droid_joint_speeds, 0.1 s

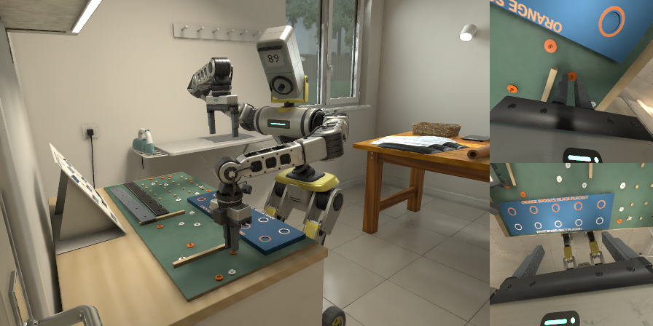R joints 123 11 -92 81 -59 99 -108, 403 6 1099, 0 0 -100, 0 -100 0, 110. L joints 88 29 -98 58 93 -82 29, 580 233 835, 0 0 -100, -1 100 0, 14. Torso joints 340. Base. Camera 1041 791 1245, -66 -71 -25, -72 69 -4

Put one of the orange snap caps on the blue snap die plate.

[0.00, 0.01, 0.00, 0.01, 0.00, 0.00, 0.01, 0.00, -0.01, -0.02, 0.00, -0.01, -0.01, 0.01, 0.01, 0.88, 0.001, 0.000, 0.000, 0.00]
